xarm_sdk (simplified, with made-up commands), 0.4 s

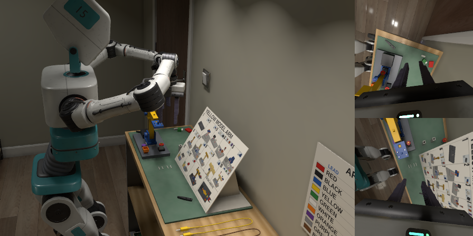R 425 -146 1070, 0 1 -100, 90 -43 0, 52. L 528 267 968, 8 -3 -100, 89 45 6, 36. Base. Camera 29 -1506 1706, 28 87 -40, 96 -29 3
right.set_servo_cartesian([424.7, -146.2, 1069.9, -179.7, -0.6, 64.7])
right.set_gripper_position(348)
left.set_servo_cartesian([527.6, 267.3, 968.3, 176.7, 3.9, 116.6])
left.set_gripper_position(236)
base.move(0.0, 0.0, 0.0)

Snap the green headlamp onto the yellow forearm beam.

right.set_servo_cartesian([430.3, -196.5, 1074.2, -180.0, 0.2, 56.3])
left.set_servo_cartesian([588.9, 256.5, 907.8, 177.8, 8.5, 144.0])
